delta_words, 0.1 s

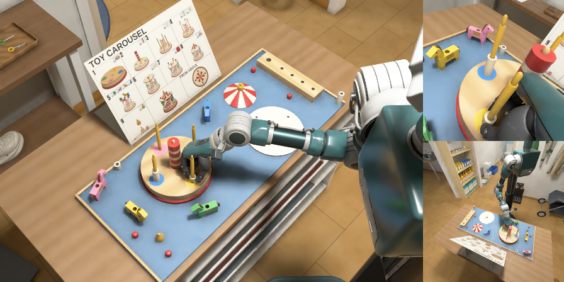R -45 1121 644, -10 94 -33, -92 4 39, 7, tips 16 31 124, 15 62 126, 7 44 69, -10 41 61, -21 40 55. Base. Camera 1193, 1 83 56, 100 -1 0

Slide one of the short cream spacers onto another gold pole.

R right 0 open 3t500499500i500503500m500500500r500500500l500500500 B500500500
